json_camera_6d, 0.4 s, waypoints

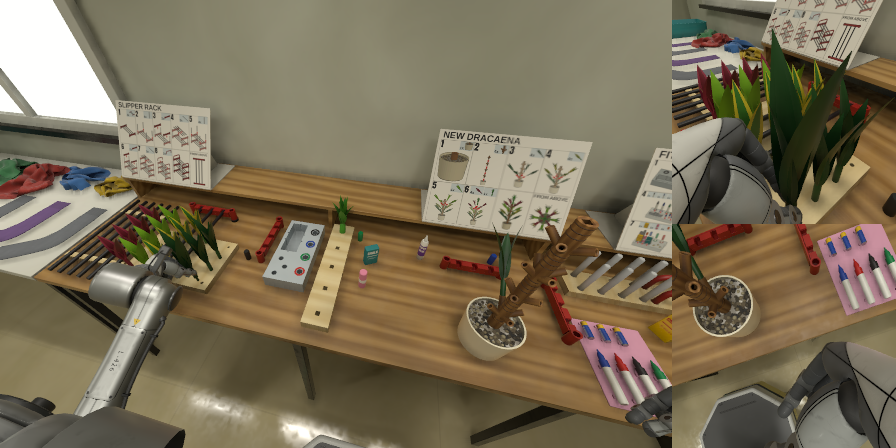R 436 276 354, -81 53 25, 46 33 82, 14, tips 15 29 134, 16 72 136, 7 47 80, -11 44 71. L -420 134 726, 38 33 86, 80 35 -49, 0, tips 17 -39 134, 18 -61 135, 7 -48 69, -11 -45 61. Base. Camera 714, 0 -73 -69
{"right": {"position": [0.436, 0.276, 0.354], "rotation": [-0.351, -0.784, 0.512, 0.465, 0.328, 0.822], "gripper": 0.014, "thumb": [0.015, 0.029, 0.134], "index": [0.016, 0.072, 0.136], "middle": [0.007, 0.047, 0.080], "ring": [-0.011, 0.044, 0.071]}, "left": {"position": [-0.420, 0.134, 0.726], "rotation": [0.464, -0.876, 0.130, 0.801, 0.352, -0.485], "gripper": 0.000, "thumb": [0.017, -0.039, 0.134], "index": [0.018, -0.061, 0.135], "middle": [0.007, -0.048, 0.069], "ring": [-0.011, -0.045, 0.061]}, "base": [0.000, 0.000, 0.000]}

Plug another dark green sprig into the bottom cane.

{"right": {"position": [0.435, 0.276, 0.354], "rotation": [-0.353, -0.784, 0.511, 0.465, 0.327, 0.823], "gripper": 0.014, "thumb": [0.016, 0.029, 0.134], "index": [0.017, 0.073, 0.135], "middle": [0.007, 0.047, 0.080], "ring": [-0.011, 0.044, 0.071]}, "left": {"position": [-0.439, 0.129, 0.663], "rotation": [0.513, -0.858, 0.028, 0.626, 0.352, -0.696], "gripper": 0.000, "thumb": [0.018, -0.049, 0.131], "index": [0.019, -0.051, 0.132], "middle": [0.007, -0.049, 0.068], "ring": [-0.011, -0.046, 0.060]}, "base": [0.000, 0.000, 0.000]}
